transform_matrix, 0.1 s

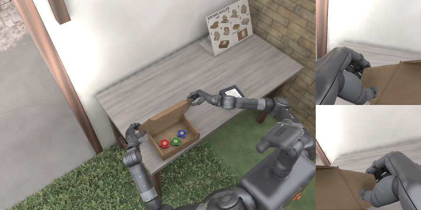R 617 -48 963, 35 76 -56, 94 -29 19, 15, tips 15 32 124, 21 62 126, 4 61 125, -13 61 122, -28 62 109. L 637 273 962, 25 -79 -56, -97 -17 -19, 27, tips 15 -26 124, 21 -68 125, 4 -68 125, -12 -69 121, -28 -71 109. Base. Camera -1 580 2153, 49 -32 -81, -59 -81 -3
right matrix: 0.014 0.938 0.346 0.617 0.589 -0.287 0.755 -0.048 0.808 0.193 -0.557 0.963; gripper: 0.015; thumb: 0.015 0.032 0.124; index: 0.021 0.062 0.126; middle: 0.004 0.061 0.125; ring: -0.013 0.061 0.122; little: -0.028 0.062 0.109
left matrix: -0.052 -0.967 0.250 0.637 -0.585 -0.173 -0.792 0.273 0.809 -0.187 -0.557 0.962; gripper: 0.027; thumb: 0.015 -0.026 0.124; index: 0.021 -0.068 0.125; middle: 0.004 -0.068 0.125; ring: -0.012 -0.069 0.121; little: -0.028 -0.071 0.109
base: 0.000 0.000 0.000

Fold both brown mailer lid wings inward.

right matrix: 0.014 0.938 0.346 0.617 0.589 -0.287 0.755 -0.049 0.808 0.193 -0.556 0.963; gripper: 0.007; thumb: 0.015 0.036 0.124; index: 0.021 0.056 0.126; middle: 0.004 0.056 0.125; ring: -0.013 0.056 0.122; little: -0.028 0.056 0.109
left matrix: -0.052 -0.967 0.250 0.636 -0.586 -0.174 -0.792 0.273 0.809 -0.188 -0.557 0.962; gripper: 0.020; thumb: 0.015 -0.030 0.124; index: 0.021 -0.064 0.125; middle: 0.004 -0.063 0.125; ring: -0.012 -0.065 0.121; little: -0.028 -0.066 0.109
